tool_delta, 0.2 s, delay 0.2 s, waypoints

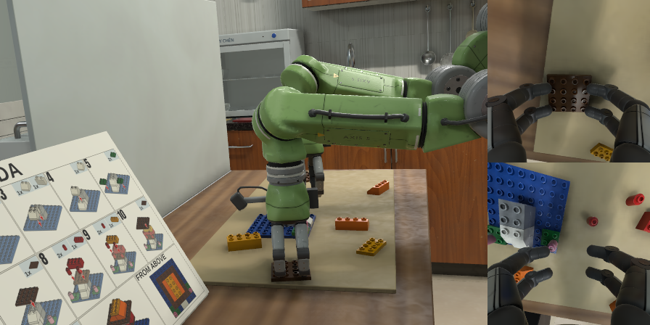R 117 309 1113, -1 100 0, 0 0 100, 50, tips 18 -33 132, 18 33 132, -18 33 132, -18 -33 132. L 51 351 810, 0 100 0, 6 0 100, 47, tips 18 32 133, 18 -31 131, -18 -32 131, -18 32 131. Base. Camera 366, -2 20 98, 100 8 0

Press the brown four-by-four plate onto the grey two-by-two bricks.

R514557503500500576501t500500500i500501500m500500500r500499500 L500500504500500500485t500498499i500506498m500507498r500493498 B500500500
